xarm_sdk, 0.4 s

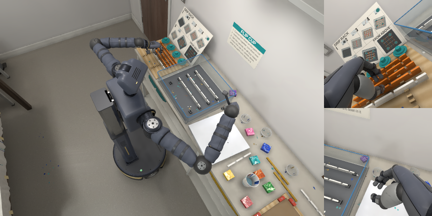R 535 -309 218, -6 46 -89, 99 -11 -12, 18, tips 15 30 124, 23 63 126, 6 63 126, -10 40 66, -21 39 60. L 459 409 106, 26 -1 -97, -97 4 -26, 13, tips 15 -32 124, 24 -61 126, 6 -61 125, -10 -40 66, -21 -39 59. Base. Camera -105 -642 1274, 24 43 -87, 87 -50 0
right.set_servo_cartesian([535.0, -308.8, 217.6, -172.2, -26.3, 80.4])
right.set_gripper_position(158)
right.move_thumb(15.3, 30.3, 124.4)
right.move_index(23.4, 63.1, 125.8)
right.move_middle(6.0, 63.2, 125.5)
right.move_ring(-9.6, 40.1, 66.1)
right.move_little(-21.1, 38.9, 59.6)
left.set_servo_cartesian([459.2, 408.9, 106.2, -165.0, -0.1, -92.1])
left.set_gripper_position(119)
left.move_thumb(14.7, -32.4, 124.5)
left.move_index(23.9, -60.9, 125.5)
left.move_middle(6.1, -60.7, 125.3)
left.move_ring(-10.2, -40.5, 65.7)
left.move_little(-21.1, -39.0, 59.5)
base.move(0.0, 0.0, 0.0)

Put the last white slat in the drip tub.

right.set_servo_cartesian([535.3, -308.8, 217.5, -172.2, -26.3, 80.4])
right.set_gripper_position(160)
right.move_thumb(15.4, 30.1, 124.5)
right.move_index(23.4, 63.2, 125.8)
right.move_middle(6.0, 63.4, 125.6)
right.move_ring(-9.6, 40.0, 66.6)
right.move_little(-20.9, 38.9, 59.8)
left.set_servo_cartesian([455.0, 448.8, 68.3, -165.1, 0.0, -92.0])
left.set_gripper_position(126)
left.move_thumb(14.7, -31.6, 124.7)
left.move_index(23.8, -61.6, 125.5)
left.move_middle(6.1, -61.5, 125.3)
left.move_ring(-10.3, -40.6, 65.2)
left.move_little(-20.8, -38.9, 59.4)
